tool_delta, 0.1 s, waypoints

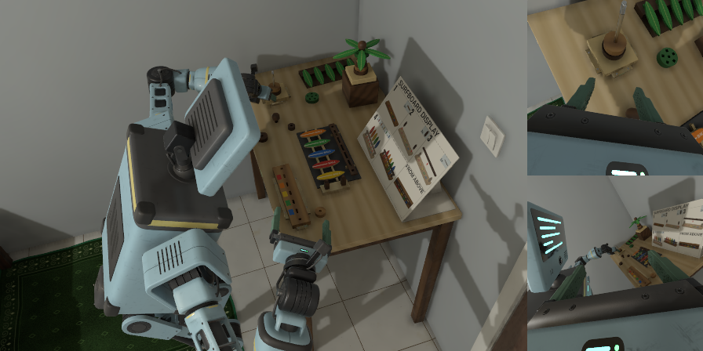R -5 943 701, 8 7 99, 92 39 -10, 110. L -123 1291 1592, 28 77 57, 91 -1 -42, 68. Base. Camera 1379, -7 74 67, 99 10 0

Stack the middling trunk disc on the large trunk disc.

R500501501500500500500 L448511468507499492501 B500500500
